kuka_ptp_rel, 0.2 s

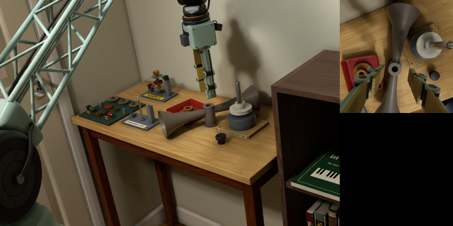R joints -22 63 61 -1 56 -127, 967 385 142, 0 -1 -100, -50 -87 1, 61. Torso joints 221. Camera -179 -688 794, 60 68 -42, 68 -71 -17

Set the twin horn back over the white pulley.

PTP_REL {A1 -0.19, A2 0.70, A3 -0.11, A4 0.15, A5 -0.58, A6 0.22}
